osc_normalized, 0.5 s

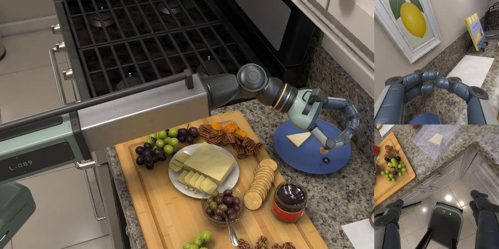R 510 -7 1100, 28 33 -90, 28 -92 -26, 126, tips 0 -75 146, 12 74 147, -12 74 147. L 761 633 1121, 96 7 -29, -4 -92 -39, 0, tips 0 6 128, 12 -7 130, -12 -9 129. Camera 717 -99 1788, -30 64 -71, 90 43 1

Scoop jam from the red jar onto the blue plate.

[0.000, 0.000, 0.000, 0.000, 0.000, 0.000, -1.00, 0.000, 0.000, 0.000, 0.000, 0.000, 0.000, 0.000, 0.000, 0.000, -0.167, -0.703, 0.117, 0.143, -0.111, 0.022, 1.00, 0.000, 0.000, 0.000, 0.000, 0.000, 0.000, 0.000, 0.000, 0.000]
